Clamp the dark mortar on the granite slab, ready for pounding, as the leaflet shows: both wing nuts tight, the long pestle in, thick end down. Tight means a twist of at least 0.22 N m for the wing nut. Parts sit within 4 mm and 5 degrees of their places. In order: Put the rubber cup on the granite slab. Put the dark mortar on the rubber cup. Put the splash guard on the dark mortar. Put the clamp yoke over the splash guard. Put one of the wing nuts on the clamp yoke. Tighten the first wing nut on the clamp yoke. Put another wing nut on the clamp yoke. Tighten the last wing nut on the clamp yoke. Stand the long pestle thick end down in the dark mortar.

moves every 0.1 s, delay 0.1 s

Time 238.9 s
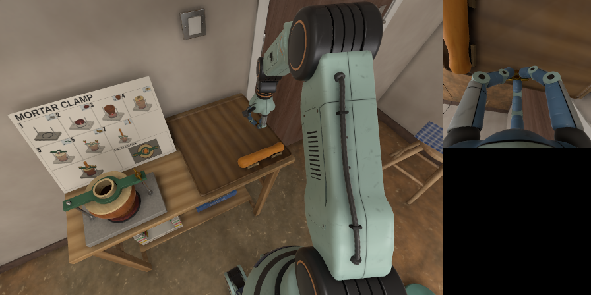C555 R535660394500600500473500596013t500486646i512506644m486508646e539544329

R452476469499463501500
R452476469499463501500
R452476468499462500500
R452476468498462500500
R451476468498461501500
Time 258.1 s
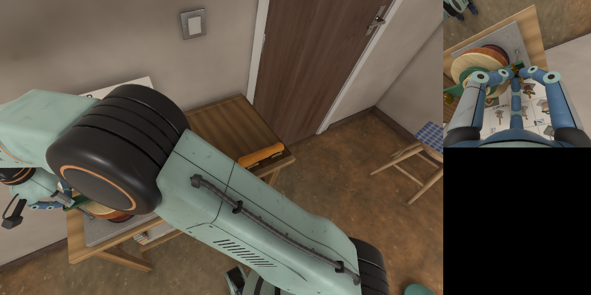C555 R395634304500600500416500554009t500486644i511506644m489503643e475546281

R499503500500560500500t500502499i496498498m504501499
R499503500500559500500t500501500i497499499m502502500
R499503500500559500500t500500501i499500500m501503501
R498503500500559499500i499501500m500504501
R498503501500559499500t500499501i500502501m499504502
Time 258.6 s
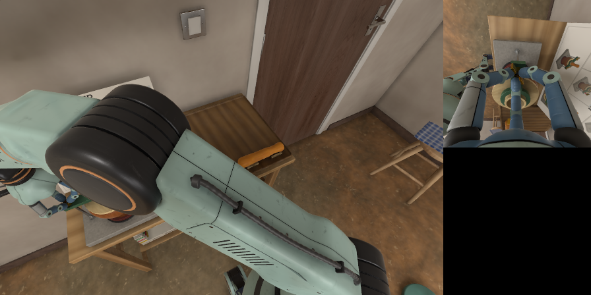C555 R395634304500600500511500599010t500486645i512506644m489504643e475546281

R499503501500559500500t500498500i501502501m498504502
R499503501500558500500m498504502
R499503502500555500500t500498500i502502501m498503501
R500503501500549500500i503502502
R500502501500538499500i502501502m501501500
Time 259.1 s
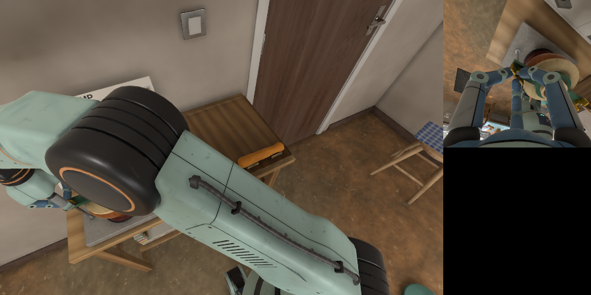C555 R395634303500600500593500537013t500484645i511506644m486507645e475546281

R500502501500528499500t500501500i501501501m502500499
R500502501500519500500t500497500i504503501m498502500
R500502501500511500500t500489501i511508502m491506501
R500502501500502500500t500484501i516510502m486509501
R500501501500494500500t500486501i513508502
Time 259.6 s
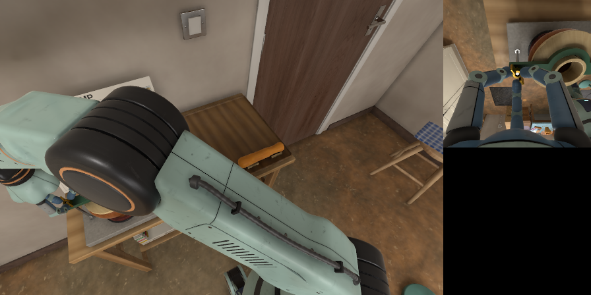C555 R395635303500600500599500490022t500480646i515508645m484509646e475546281

R501500500500482500500t500493500m492505500
R500500500500470500500
R500500500500458500500
R500500500500448500500
R500500500500443500500
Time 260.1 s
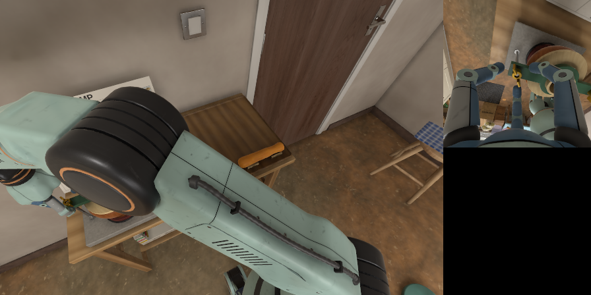C555 R395635304500600500594500533050t500467646i528516647m471517646e475546281

R500500500500442500500
R500500500500441500500
R500500500500442501500
R500500500499443500500
R500500500500442500500
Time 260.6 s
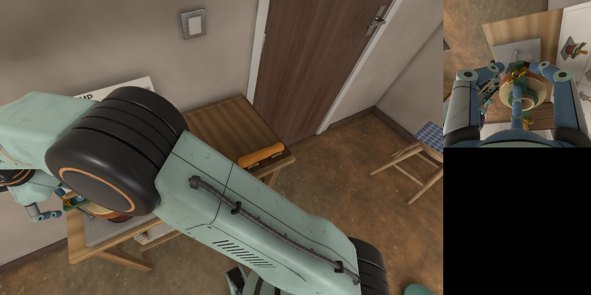C555 R395635304500600501513499599050t500467646i528516647m471517646e475546281

R500500500500442500500
R500500500500442500500
R500500500500442500500
R500500500500442500500
R500500500500443500500
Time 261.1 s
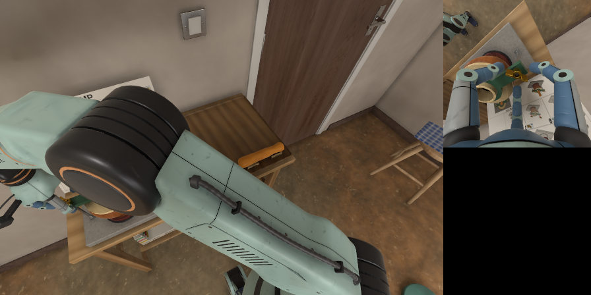C555 R395635304500600500416500555050t500467646i528516647m471517646e475546281

R500500500500442500500
R500500500500442500500
R500500500500443500500
R500500500500442500500
R500500500500441500500
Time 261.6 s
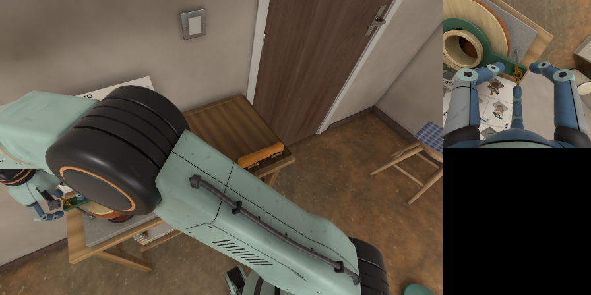C555 R395635304500600500413500450050t500467646i528516647m471517646e475546281

R500500500500442500500
R500500500500444500500
R500501500500447500500
R500501500500452500500t500506500i494497500m504497500
R500500500500462500500t500512500i489494500m510494500
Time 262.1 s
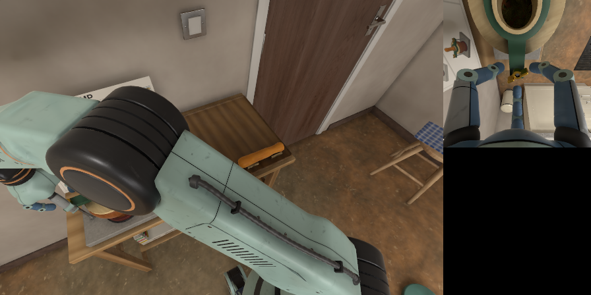C555 R395635304500600500503500400050t500467646i528516647m471517646e475546281

R500500500500474500500t500512500i489493499
R500500500500486500500t500510500i495497499m510494500
Rt500505500i496497500m504498500
Rt500503500m504498500
Rt500504498i494497498m505497498
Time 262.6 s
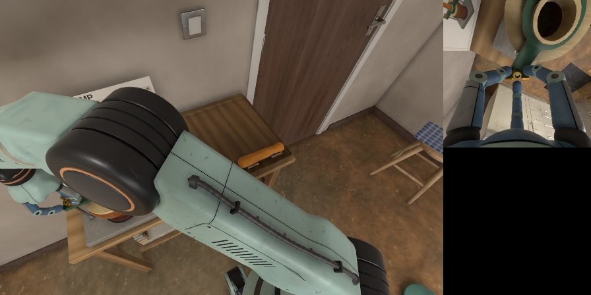C555 R395635304501600500545500411024t500481647i518510646m482510647e475547281

Rt500509496i489494494m510494495
Rt500505498i493497497m506497497
Ri496499498m504498498
Ri496499499
R500500499500503500500
R500500499500515500500i496500499
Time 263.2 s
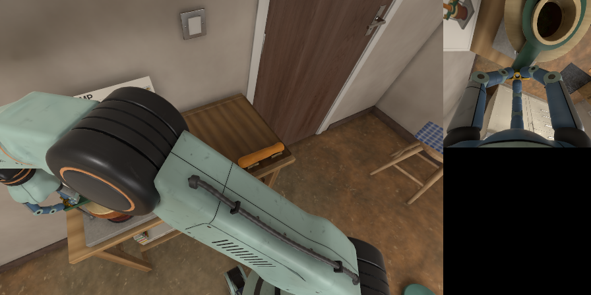C555 R395635304500600500544500410015t500485645i513507645m486508645e475547281

R500500500500529500500t500502499i497501499m503498499
R500500500500543500500i496501499
R500500499500554500500t500501500i497502499m502498499
R499500499500558500500i496502499
R499500500500558500500
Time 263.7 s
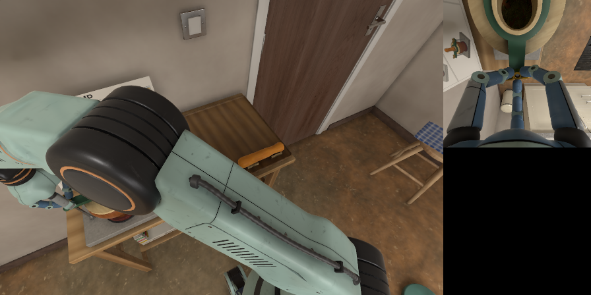C555 R395635304500600500483500402015t500485645i514506645m486508645e475546281

R499500500500559500500
R499500500500558500500i496503500
R499500500500558500500i497503500m501499500
R499500500500559500500t500501500m500499500
R499501501500558500500t500500501
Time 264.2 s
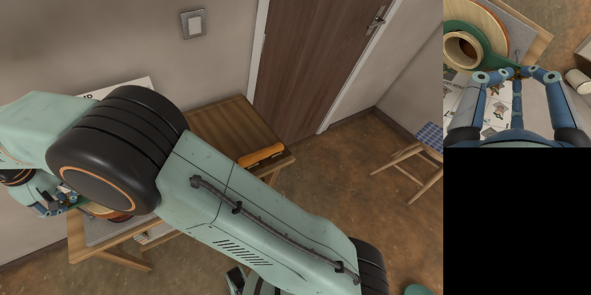C555 R395635303500600500404500472015t500485646i514506646m486508645e475546281

R499501501500558500500i498502500m500500501
R499500501500558500500i499502500
R499500501500558500500i498502500
R500501501500558500500i498501500
R500501501500558500500
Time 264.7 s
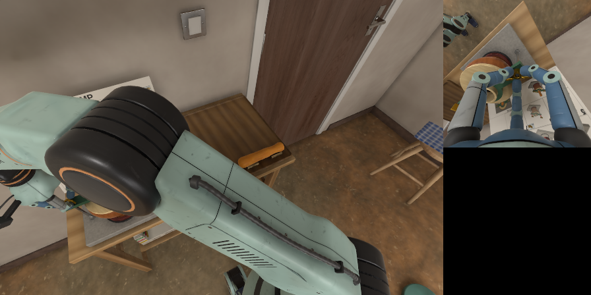C555 R395635303500600500432500573016t500485647i515506646m485508647e475546281

R500500502500558500500
R500501502500558500500
R501501501500558500500
R501500501500558500500
R501501501500558499500i498503500
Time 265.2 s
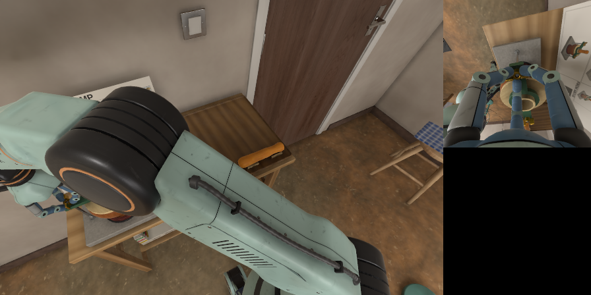C555 R395635303500600500536500593016t500485647i515505646m485508647e475546281

R501501501500557499500
R501501500500553500500
R501501500500547500500
R501500500500537499500
R501501500500526499500
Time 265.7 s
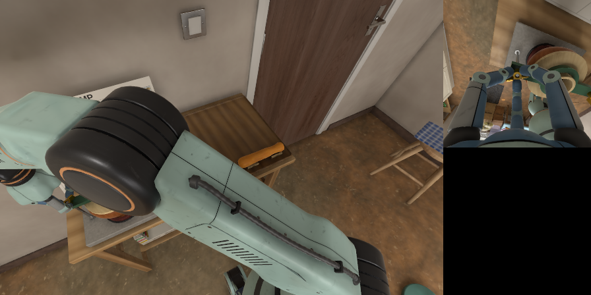C555 R395635304500600500598500518016t500485647i515505646m485508647e475546281

R501501500500517500500t500496500i502505501m497502500
R501500500500509500500t500488500i509509501m490506500
R501500500500500500500t500483500i513511501m487508500
R501500499500492500500i512511500
R500500500500481500500i509509499
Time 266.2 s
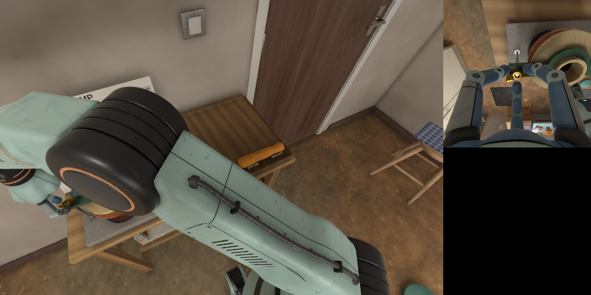C555 R395635304500600500600500491035t500474647i523510647m478513647e475547281

R500500500500469500500i503503500
R500500500500456500500
R500500500500447500500i499499500
R500500500500444500500
R500500500500443501500i499499500
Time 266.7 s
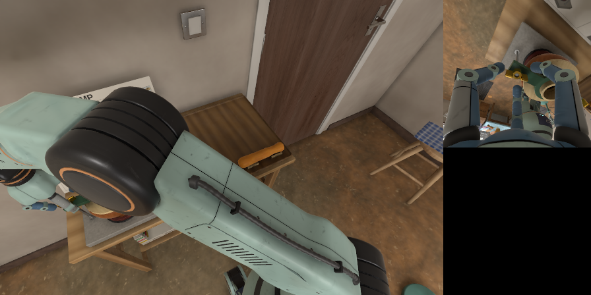C555 R395635304500600500583500555051t500467647i530518647m472516647e475546281

R500500500500442501500
R500500500500442500500
R500500500500442500500
R500500500500442500500
R500500501500441500500
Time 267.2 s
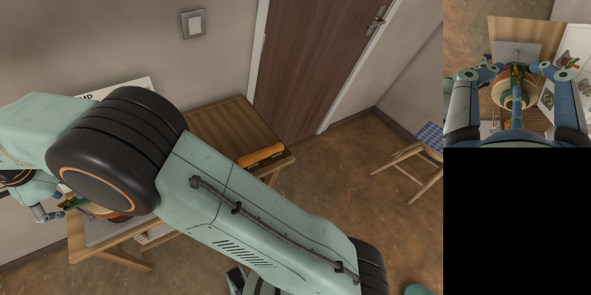C555 R395635303500600500489500599050t500467647i529517647m472516647e475546281

R499500500500442500500
R500500500500443500500
R500500500500442500500
R500500500500442500500
R500500500500442500500
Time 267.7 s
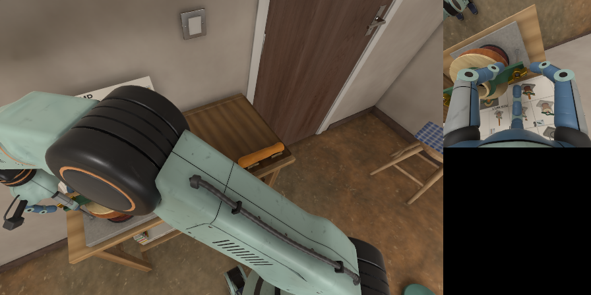C555 R395635304500600500406500534050t500467647i529517647m472516647e475546281

R500500500500443500500
R500500500500443500500
R500500500500442500500
R500500500500442500500
R500500500500442500500
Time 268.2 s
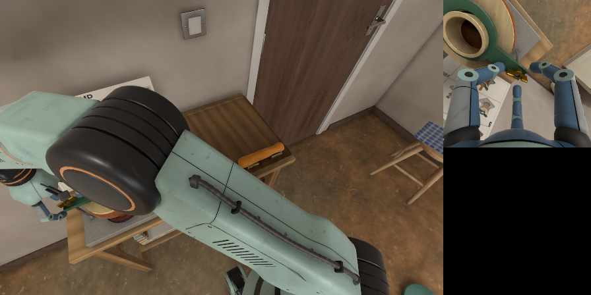C555 R395635304500600500428500430050t500467647i529517647m472516647e475546281

R500500500500443500500
R500500500500446500500
R500500500500452500500t500508500i493496500m506496500
R500500500500464500500t500512500i489494500m511494500
R500500500500475500500t500513500i489494500m511494500
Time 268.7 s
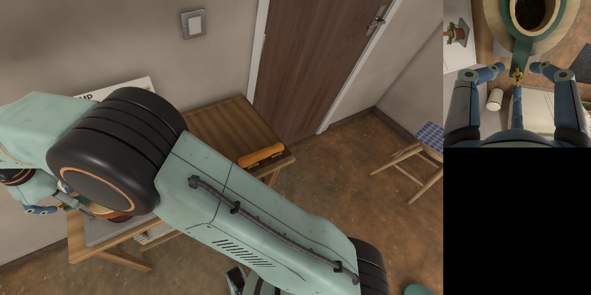C555 R395635304500600500523500403047t500469647i527516647m473516647e475547281

R500500500500487500500t500502499i497498498m504498498
Rt500507495i489494493m514492492
Rt500514491i480489487m523486485
Rt500519489i476486483m528483481
R500500501t500517491i480487486m522485484
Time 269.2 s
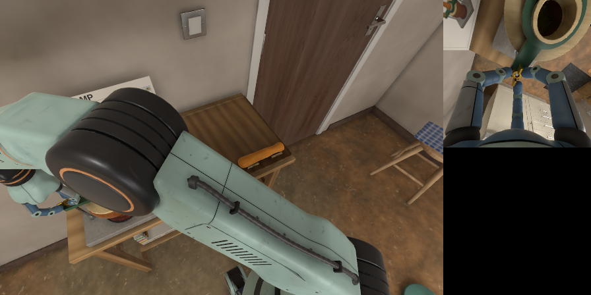C555 R395635303501600500545499411013t500485642i511507641m488509642e475547281

R499500501500503501500t500512494m518487487
R499500501500515501500
R499501502500530500500t500513493i481488486m518486486
R499501502500544499500t500512493i481489486m517487486
R499501502500555500500t500511494i482489487m516487487
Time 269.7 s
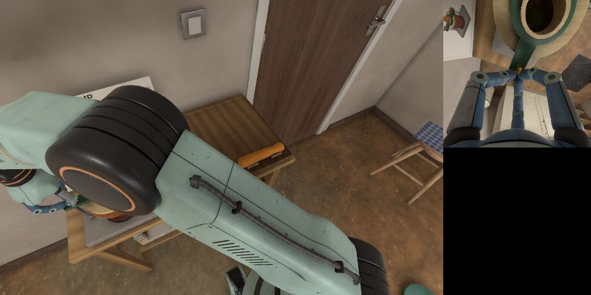C555 R395635303500600500524500403006t500489641i509506641m492508641e475546281

R500501502500558500500t500510494i483490488m515488488
R500501502500560500500t500509495i484491489m514489489
R500501502500559500500i485491490m513489490
R501501502500559500500t500508495i486492490
R501501502499560500500t500508496m512490491
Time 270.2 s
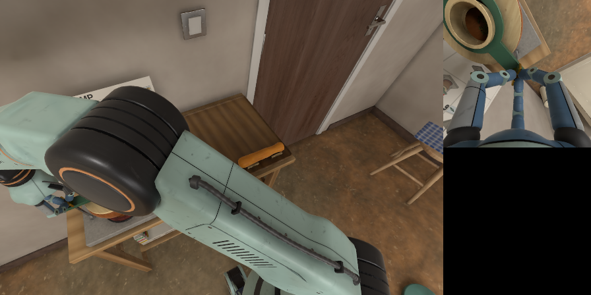C555 R395635303500600500426500432006t500489641i509506642m492508641e475546281

R501501502499560500500t500507496i487492491
R501501501500559499500
R502501501500560499500m511490491
R502501500500559500500
R502501500500558500500
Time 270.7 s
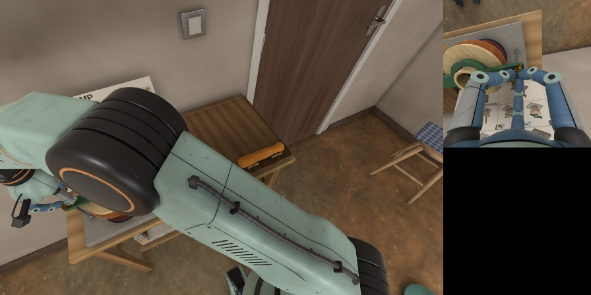C555 R395635304500600500407500537006t500489641i510505642m492508641e475547281

R502501500500559500500
R501501499500560500500t500506497i488493492m510491492
R501501499500559499500
R501501499500559499500
R500502499500560500500
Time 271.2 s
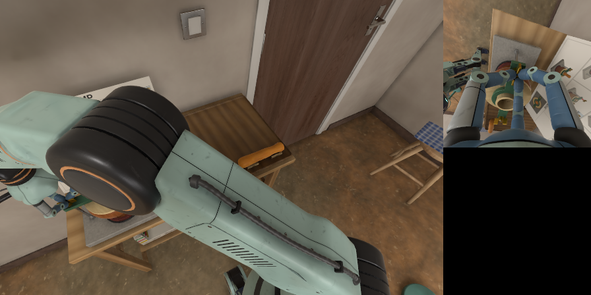C555 R395635304500600500490500600006t500489641i510505642m492508641e475546281

R500501499500560500500
R500501499500559500500
R499502499500559499500
R499501499500555499500m510491493
R498501499500548500500
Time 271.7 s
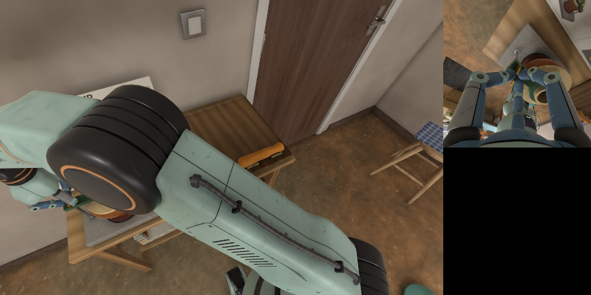C555 R395635304500600500585500553006t500489641i509506642m492508641e475546281

R498501499501537500500
R498501500500528500500t500505497i489494493m509491493
R498501500500518500500t500498500i497498497m501496497
R498501500500510500500t500486504i510506503m488503503
R498501500500502500500t500479505i518511505m480508505
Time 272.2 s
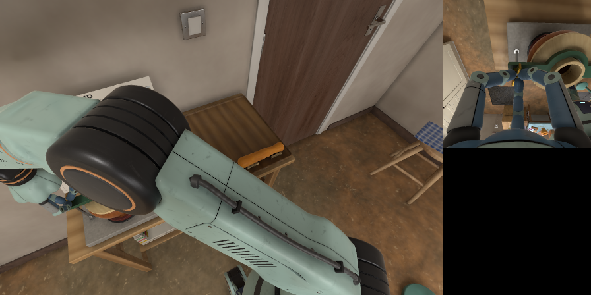C555 R395635304500600500600500493006t500489641i509506642m492508641e475546281

R498501500500494500500t500478505i520511505m478509505
R499501500500482500500t500489502i512507503m481507503
R500500500500469500500m491503501
R501500500500456500500i501500500m499500500
R500500500500447500500m503499500
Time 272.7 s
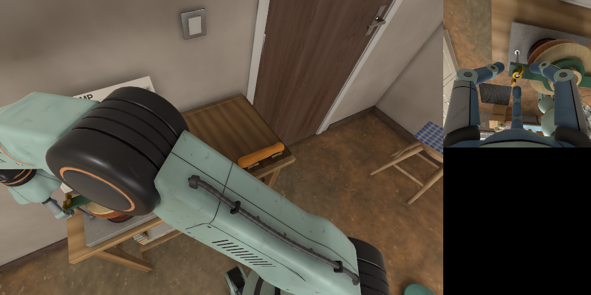C555 R395635304500600500598500518053t500466647i528517647m468518647e475547281

R500500500500443500500t500501500
R500500500500442500500
R500500500500442500500
R500500500500442500500
R500500500500442500500
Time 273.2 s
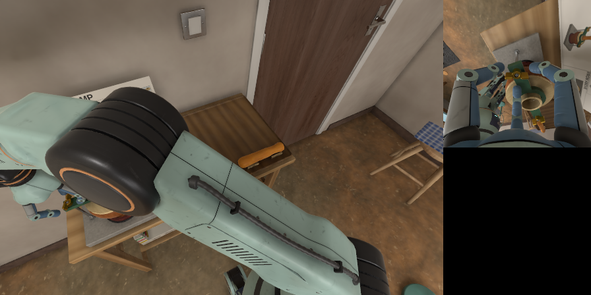C555 R395635304500600500532500595050t500467647i528516646m471517647e475547281

R500500500500442500500
R500500500500442500500
R500500500499441500500
R500500500499442500500
R500500500500442500500
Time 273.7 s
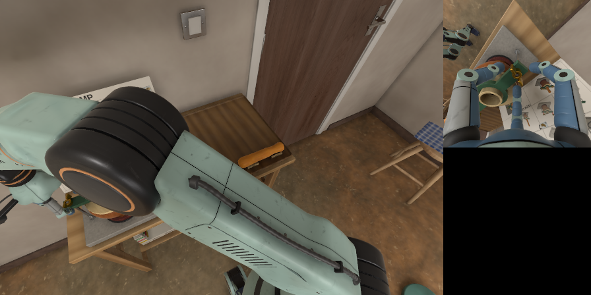C555 R395635304500600500430500571050t500467647i528516646m471517647e475546281

R500500500500442501500
R500500500500441500500
R500500500500443500500
R500500500500442500500
R500500500500442500500
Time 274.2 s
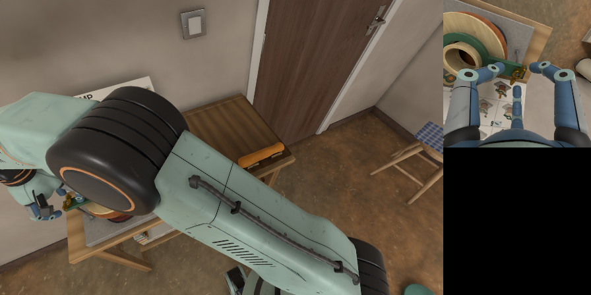C555 R395635303500600500405500468050t500467647i528516646m471517647e475546281

R500500500500442500500
R500501500500443500500
R500501500500443500500
R500500500500446500500
R500500500500454501500
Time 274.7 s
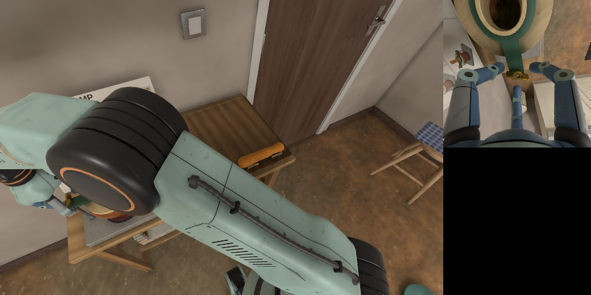C555 R395636304500600500486500401050t500467647i528516646m471517647e475547281

R500500500500464501500
R500500500500474500500
R500500500500487500500
hold
hold
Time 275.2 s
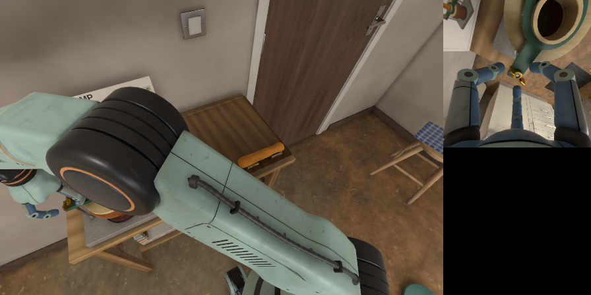C555 R395636304500600500545500410050t500467647i528516646m471517647e475547281

R500500500500492500500
R500500500500484500500
R500500500500483500500
R500500500500486500500
R500500500500492500500
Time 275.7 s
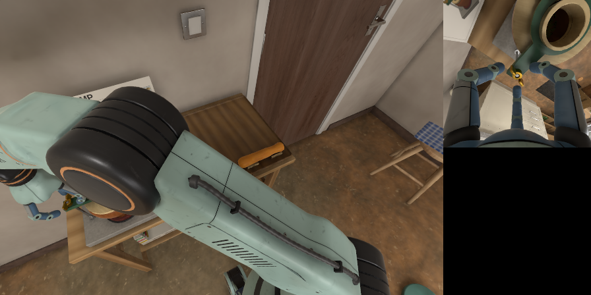C555 R395635304500600500560500420050t500467647i528516646m471517647e475547281

hold
hold
Rt500506500i495497500m505497500
Rt500512500i490494500m510494500
Rt500512500i490494500m510494500
